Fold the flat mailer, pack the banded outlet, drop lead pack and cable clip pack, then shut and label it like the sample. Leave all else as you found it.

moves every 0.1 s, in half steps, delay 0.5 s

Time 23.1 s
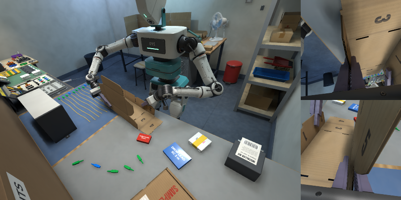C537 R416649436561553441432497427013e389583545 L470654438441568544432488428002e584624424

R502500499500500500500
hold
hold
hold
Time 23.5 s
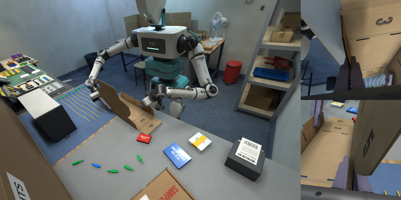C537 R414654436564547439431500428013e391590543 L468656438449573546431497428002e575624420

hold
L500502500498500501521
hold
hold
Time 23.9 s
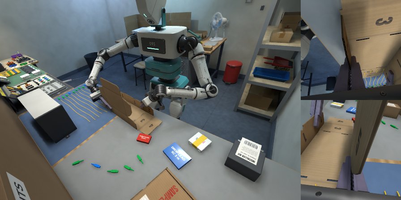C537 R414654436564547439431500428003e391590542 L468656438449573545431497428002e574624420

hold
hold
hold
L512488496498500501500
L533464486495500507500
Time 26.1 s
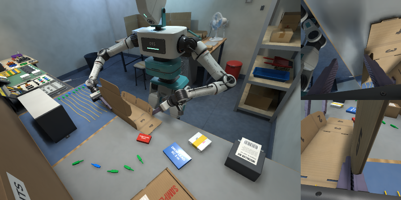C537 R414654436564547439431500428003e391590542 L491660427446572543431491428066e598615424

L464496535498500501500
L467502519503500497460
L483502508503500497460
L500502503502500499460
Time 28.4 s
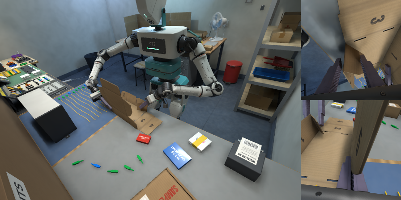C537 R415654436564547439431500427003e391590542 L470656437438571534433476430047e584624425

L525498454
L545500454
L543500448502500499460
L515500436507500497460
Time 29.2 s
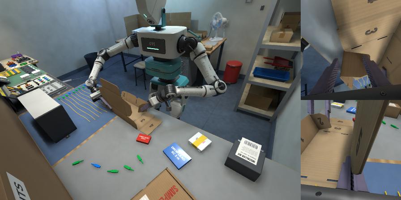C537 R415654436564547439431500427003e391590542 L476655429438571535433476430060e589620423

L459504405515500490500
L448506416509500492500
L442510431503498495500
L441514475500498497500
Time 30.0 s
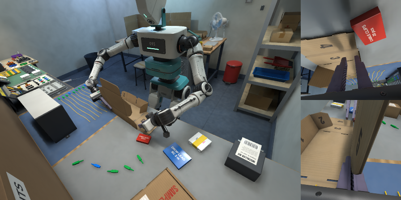C537 R415654436564547439431500427003e391590542 L467655391446568551431499428020e558613408

L513500570509500511500
L494494566509500508500
L478488562509500508500
L466488550510500510500
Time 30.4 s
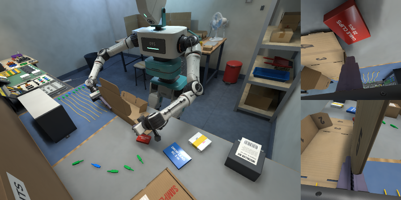C537 R414654437564547439431500427003e391590542 L457657392447567552431500428000e548612409

L456494535509502508500
L453500518508502507500
L451500506505500506500
L457500494
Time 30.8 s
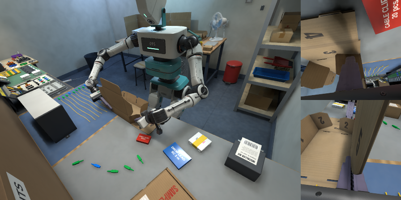C537 R415654436565547440432500426003e391591542 L459657407442561554431500427000e558620415

L466500486501500502500
L480500488
L493500495
L521500506497498500500
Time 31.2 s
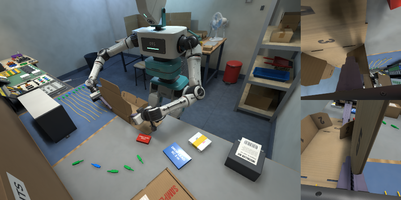C537 R414654436564547439431500427003e391590542 L450656415439553559431501428000e553623417

L548500512496498498500
L570502498495500494500
L576500480492500491500
L552500481494500492500
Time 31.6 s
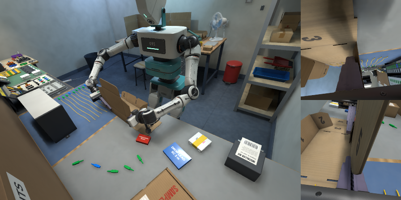C537 R414654436563547438430500429003e391590543 L443656413438551560431501428000e545621417

hold
hold
hold
L500500500
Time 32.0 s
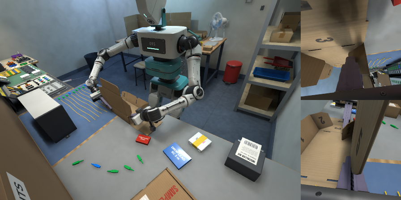C537 R415654436564547439431500428003e391590542 L452656414439554558431500427000e555623417

hold
hold
L501500502
hold
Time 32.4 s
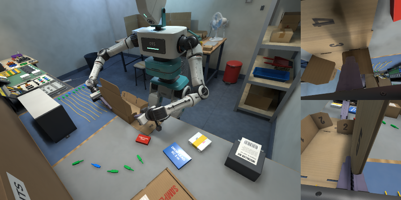C537 R415654436564547439431500428003e391590542 L458656411441558556431500427000e560622416

hold
L500500500
hold
L513496494
L541488477501500502500
L571480461503500503540e552484489
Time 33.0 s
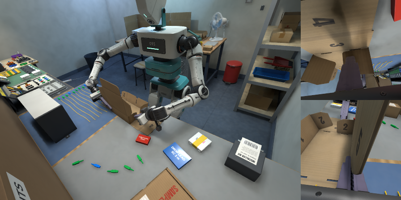C537 R415654436564547439431500428003e391590542 L459656412441558556431500427000e560622416

L593476450504500505540
R500498500499500498500 L607474447504500505540
R498492501496500495500 L614478454504502505540
R497488503492500493500 L616488465505502503540
R494484505488500489500 L611506482505500503540
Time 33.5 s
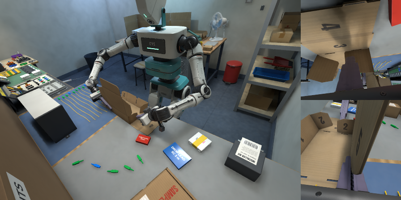C537 R415654436564547439431500428003e391590542 L465654408440557556431500427000e563622416

R494482505487500487500e504512505 L583522505504500505540
R495482504488500489500e503508503 L534536532503502503540
R497488503491500492500 L486536553504502502536
L455522562
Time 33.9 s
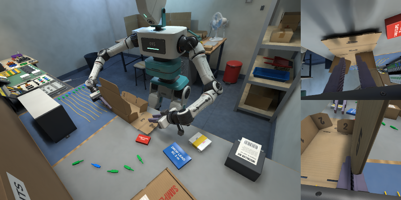C537 R414653436565545438431500428003e391591542 L488649398439554558431499427038e578617415

R498498501 L442506559
L440498556
R502502499501500502500 L451492547499500498500
R505510496505500506500 L470482529
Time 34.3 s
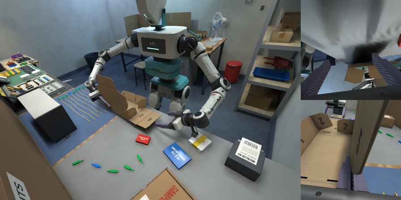C537 R413650437568534435431500428003e392593544 L502654401437550559431500428116e590616419

R506514495508498509500 L481476515493496501500
R506516495509500511500 L483476514484488505500
R506516498510500510500 L476478522476482509503
R503516497510500512500 L467480529470478511500
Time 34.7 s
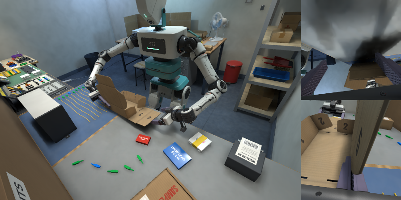C537 R413649438568533435431500428003e392594544 L490656414438550560431500428122e588621423

R502512496509500511500 L460482537468476511500
R500508497 L461484544466476509500
L460486540468478505487
L458486524472484497500
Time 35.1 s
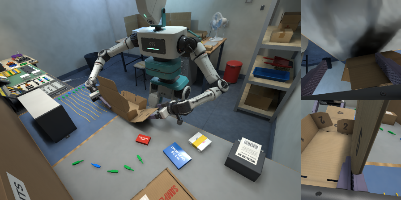C537 R414652436567540437431500427003e392592543 L485651418433554552436493424122e591621424

L457488504471492490468
L460488489467502488500
L464492490468516480485
R504500499 L473504504476528460500
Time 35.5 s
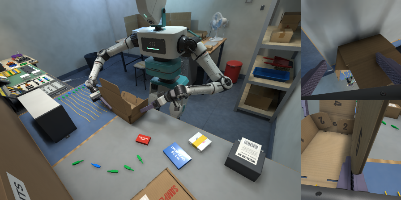C537 R415654436565546440432501427003e391590542 L477648426423559524451470418125e599621431

L482512512480534447495
L490514513481534441500
R507498499500498500500 L499516511485532440495
L505520509492534439500e376436458
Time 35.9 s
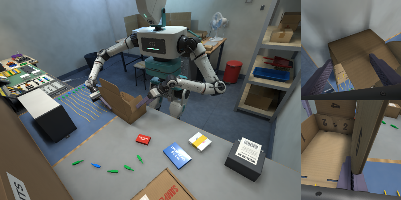C537 R414654436564547439431500428003e391590542 L468645427427568507451455425089e590625429

L514526504494538448514e414420457
L525528496494548467500e469424458
R503498497500498500500 L525526483492560483500e496438467
L513522474490574490500e491460482
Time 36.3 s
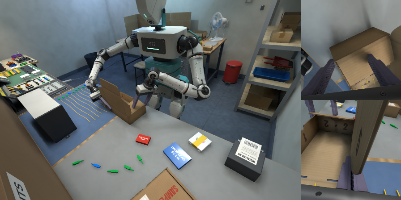C537 R414654436564547439431500428003e391590542 L465647428460591507422470446081e562621415

L497522471482584494468e482474491
L486524476471588503500e492482493
L485524481463586512460e509488492
L489522486459582515462
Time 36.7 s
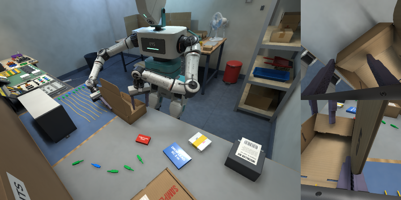C537 R415654436564547439431500428003e391590542 L467651428491599507403493475080e543606406

L494520489462564513481
L498516494469532510500
L500512497479508506460
L500506500490500503460
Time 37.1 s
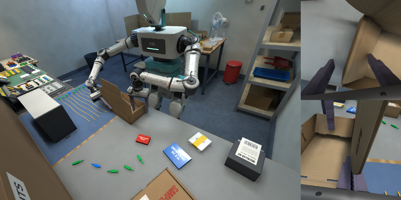C537 R415654436564547439431500427003e391590542 L466655423492599493407495537073e541599403

L505504496497498500490
L504506499497498497490
L500506503499500496495
L500504503504500502500
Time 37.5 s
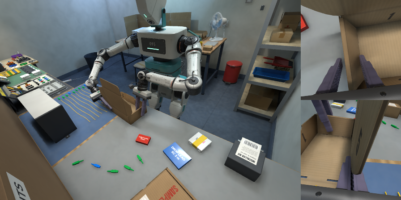C537 R415654436564547439431501427003e391590542 L464659421477593473428502569034e545599402

L500502503508500507500
L500498503513500513500
R502502499 L500496503517500517500
L495494504518502519500
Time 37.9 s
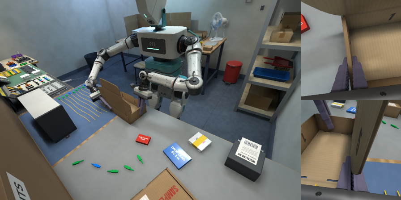C537 R414654436564547440431501427003e391590542 L465658421475592472427501569008e546599402

L495496504514502514500
L495498504504500505495
L495500507496500495495
L495500507496502495495
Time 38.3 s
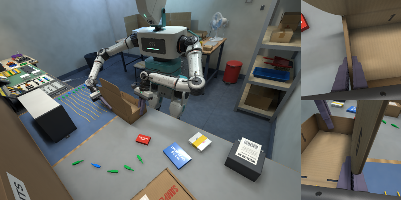C537 R415654436564548440431501427003e391589542 L465658421472593475427497568009e549600402

L497502503499502498500
hold
hold
hold
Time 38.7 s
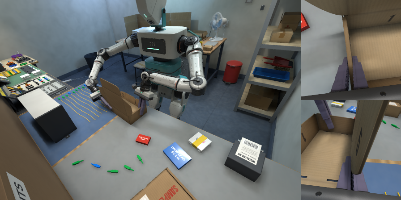C537 R415654436564548440431501427003e391589542 L465658420473593474427497568009e551600402

hold
hold
R502500499500500500520
hold
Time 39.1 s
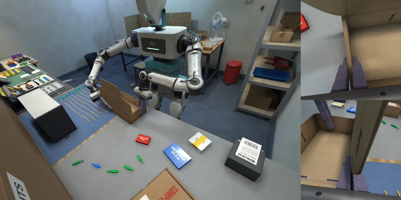C537 R414654436564547440431500427003e391590542 L465658421474593473427500569008e547600402

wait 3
R500500500
R489492509
R467478529
R452466546
